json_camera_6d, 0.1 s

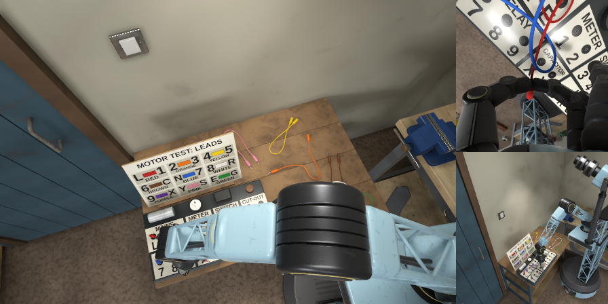R -113 353 982, 11 41 90, 44 -84 33, 0, tips 0 -12 160, 30 100 174, 0 7 162, -30 100 174. Camera 1172, -6 -42 -91
{"arm": {"position": [-0.113, 0.353, 0.982], "rotation": [-0.892, -0.361, 0.270, 0.438, -0.836, 0.330], "gripper": 0.000, "thumb": [0.000, -0.012, 0.160], "index": [0.030, 0.100, 0.174], "middle": [0.000, 0.007, 0.162], "ring": [-0.030, 0.100, 0.174]}}

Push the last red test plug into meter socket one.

{"arm": {"position": [-0.114, 0.349, 0.976], "rotation": [-0.903, -0.347, 0.254, 0.420, -0.839, 0.346], "gripper": 0.000, "thumb": [0.000, -0.002, 0.153], "index": [0.030, 0.098, 0.175], "middle": [0.000, -0.007, 0.153], "ring": [-0.030, 0.096, 0.176]}}
